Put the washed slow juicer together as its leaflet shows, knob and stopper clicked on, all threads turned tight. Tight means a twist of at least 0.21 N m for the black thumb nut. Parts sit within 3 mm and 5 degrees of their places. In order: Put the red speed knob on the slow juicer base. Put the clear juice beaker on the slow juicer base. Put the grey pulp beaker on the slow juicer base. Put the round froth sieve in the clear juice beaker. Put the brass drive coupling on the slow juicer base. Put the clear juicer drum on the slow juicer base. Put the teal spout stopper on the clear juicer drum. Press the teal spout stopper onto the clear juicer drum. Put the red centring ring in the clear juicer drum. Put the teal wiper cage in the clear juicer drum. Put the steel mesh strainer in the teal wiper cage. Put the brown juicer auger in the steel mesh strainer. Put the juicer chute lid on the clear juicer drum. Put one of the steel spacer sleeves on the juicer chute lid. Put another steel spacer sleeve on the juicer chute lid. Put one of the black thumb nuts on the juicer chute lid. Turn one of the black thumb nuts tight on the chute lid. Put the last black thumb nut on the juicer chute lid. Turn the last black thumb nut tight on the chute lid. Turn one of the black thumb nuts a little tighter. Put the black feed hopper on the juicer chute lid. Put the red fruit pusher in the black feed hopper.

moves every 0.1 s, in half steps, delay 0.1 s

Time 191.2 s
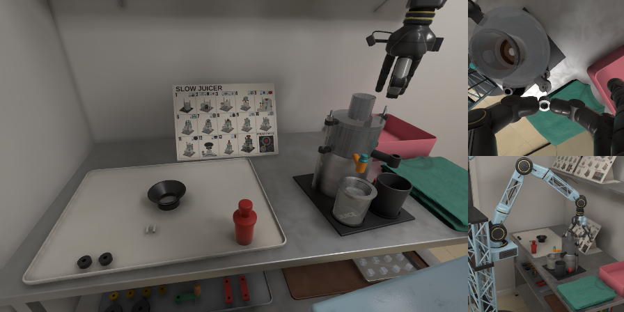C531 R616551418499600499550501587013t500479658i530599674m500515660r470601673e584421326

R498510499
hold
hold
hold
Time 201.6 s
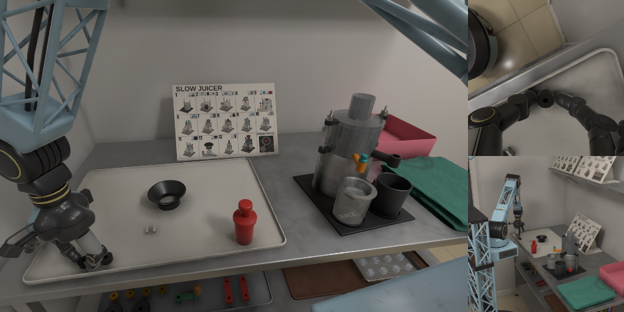C531 R420622336500600499407500536027t500474676i530624657m500524678r470623658e492464317

Rt500505500m500496500
Rt500501500m500500501
Rt500510496i500497503m500485494r500499500
Rt500520491i500493506m500470486r500496503
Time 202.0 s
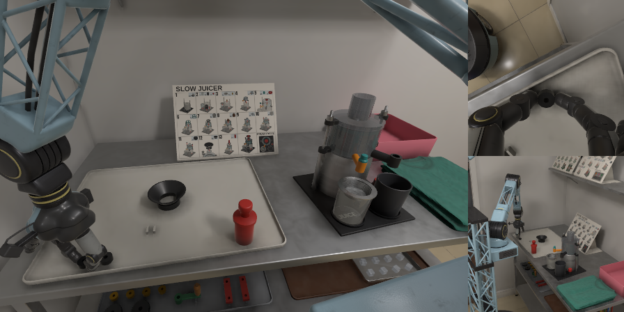C531 R420622336500600499407500536024t500476676i530624657m500523678r470623658e492464317

Rt500525488i500493506m500462480r500493506
Rt500525489i500492506r500493505
Rt500525489i500492506m500461480r500495504
R500492500t500525489i500492506r500495503
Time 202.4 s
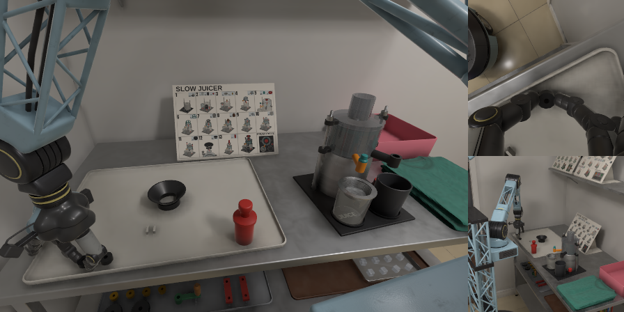C531 R420622336500600499407500536019t500478675i530616664m500521677r470613667e492464317

R500480500i500492505m500460479r500494504
R507470502i500492505
R521468509i500492505r500494504
R543464519500496500500i500492505
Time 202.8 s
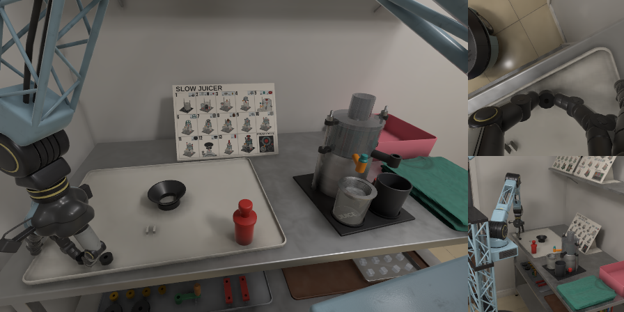C531 R421618336500600500407500536019t500478675i530606671m500521677r470607671e493462317

R567458531500494500500
R584452539500488500500r500499500
R595450544499484498500
R600452545499478498500
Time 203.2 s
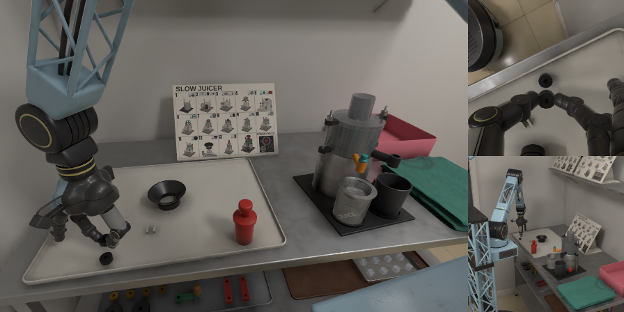C531 R435610343499600500405499530019t500478675i530600675m500521677r470603673e503452319

R602452546498472499500r500497501
R602452546498466499500r500496502
R601452549499464498500r500495502
R600454547499464498500r500495502
